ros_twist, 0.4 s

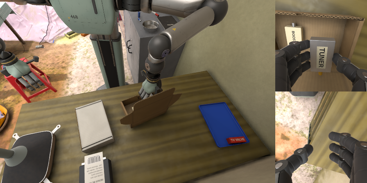R 392 -266 142, 6 12 -99, 64 76 13, 30, tips 0 -24 145, 23 23 146, 0 23 146, -23 23 146. L 408 354 108, 6 4 -100, -48 88 0, 37, tips 0 29 145, 23 -27 147, 0 -26 147, -23 -26 147. Base. Camera 760 295 674, -57 -2 -82, -7 100 2

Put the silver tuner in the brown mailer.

right_twist: {linear: {x: 0.001, y: 0.000, z: 0.000}, angular: {x: 0.00, y: 0.00, z: 0.00}}
right_gripper: {position: 0.030}
right_thumb: {thumb_x: 0.000, thumb_y: 0.000, thumb_z: 0.000}
right_index: {index_x: 0.000, index_y: 0.000, index_z: 0.000}
right_middle: {middle_x: 0.000, middle_y: 0.000, middle_z: 0.000}
right_ring: {ring_x: 0.000, ring_y: 0.000, ring_z: 0.000}
left_twist: {linear: {x: 0.002, y: -0.001, z: -0.058}, angular: {x: 0.00, y: 0.00, z: 0.00}}
left_gripper: {position: 0.022}
left_thumb: {thumb_x: 0.000, thumb_y: 0.000, thumb_z: 0.000}
left_index: {index_x: 0.000, index_y: 0.000, index_z: 0.000}
left_middle: {middle_x: 0.000, middle_y: 0.000, middle_z: 0.000}
left_ring: {ring_x: 0.000, ring_y: 0.000, ring_z: 0.000}
cmd_vel: {linear: {x: 0.000, y: 0.000}, angular: {z: 0.000}}
